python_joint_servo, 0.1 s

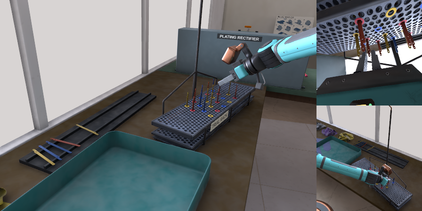R joints 34 1 112 55 40 -77, 712 -296 121, 76 12 -64, -15 99 1, 13. Base. Camera 189 600 438, 65 -65 -39, -70 -72 2
arm.servo_j([0.590, 0.013, 1.951, 0.959, 0.693, -1.349])
arm.gripper.move(0.013)
base.move(0.000, 0.000, 0.000)

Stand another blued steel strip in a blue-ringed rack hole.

arm.servo_j([0.589, 0.006, 1.935, 0.936, 0.705, -1.318])
